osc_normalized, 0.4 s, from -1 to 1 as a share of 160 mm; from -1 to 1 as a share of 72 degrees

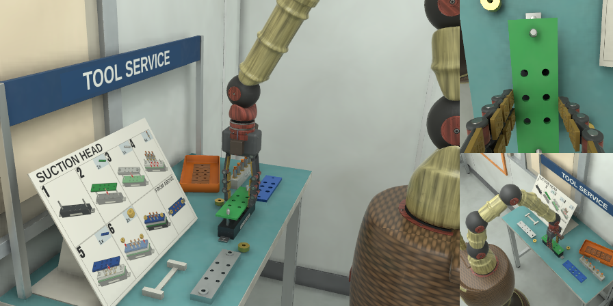R 523 -70 74, 0 0 -100, 99 12 0, 55. Base. Camera 45 985 605, 41 -85 -34, -90 -44 3

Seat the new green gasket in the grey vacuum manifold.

[0.001, -0.002, -0.057, 0.000, 0.000, 0.000, 0.30, 0.000, 0.000, 0.000]
